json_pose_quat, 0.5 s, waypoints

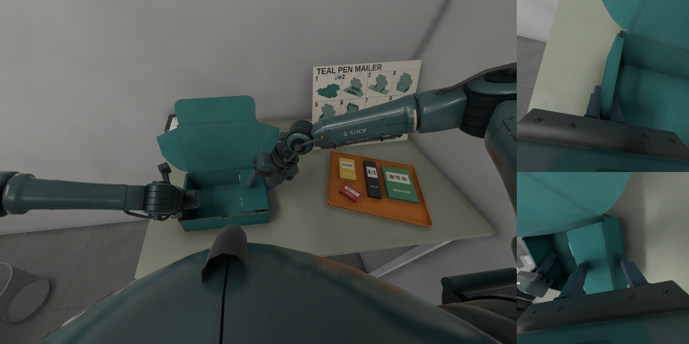R 450 -56 77, 8 43 -90, 4 -90 -42, 61. L 451 169 23, 50 0 -87, 0 -100 0, 9. Base. Head -7 50. Camera 104 -10 549, 64 -8 -76, -12 -99 0
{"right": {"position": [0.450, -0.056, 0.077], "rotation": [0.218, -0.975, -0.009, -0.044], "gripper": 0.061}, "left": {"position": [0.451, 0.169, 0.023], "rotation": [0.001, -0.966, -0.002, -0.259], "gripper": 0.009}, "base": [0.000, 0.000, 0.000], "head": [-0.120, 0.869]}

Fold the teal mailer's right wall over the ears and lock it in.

{"right": {"position": [0.449, -0.055, 0.053], "rotation": [-0.010, -0.990, 0.002, -0.143], "gripper": 0.058}, "left": {"position": [0.453, 0.169, 0.013], "rotation": [-0.001, -0.961, -0.004, -0.275], "gripper": 0.007}}
